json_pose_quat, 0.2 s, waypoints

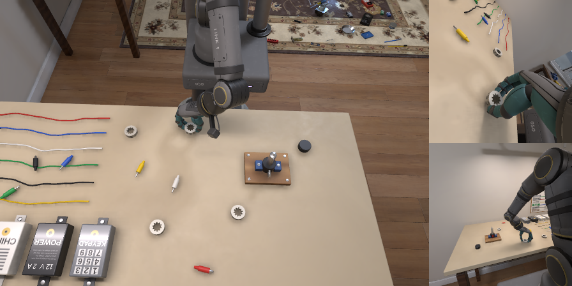R 377 -56 20, 0 0 -100, -34 -94 0, 28, tips 13 17 105, 20 58 106, 5 57 106. Base. Camera 786 17 677, -48 0 -88, -4 100 2
{"arm": {"position": [0.377, -0.056, 0.020], "rotation": [0.001, -0.985, 0.171, 0.002], "gripper": 0.028, "thumb": [0.013, 0.017, 0.105], "index": [0.020, 0.058, 0.106], "middle": [0.005, 0.057, 0.106]}, "base": [0.000, 0.000, 0.000]}

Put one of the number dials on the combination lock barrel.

{"arm": {"position": [0.378, -0.054, 0.047], "rotation": [0.000, -0.992, 0.123, 0.002], "gripper": 0.013, "thumb": [0.014, 0.026, 0.103], "index": [0.019, 0.052, 0.105], "middle": [0.005, 0.051, 0.104]}}
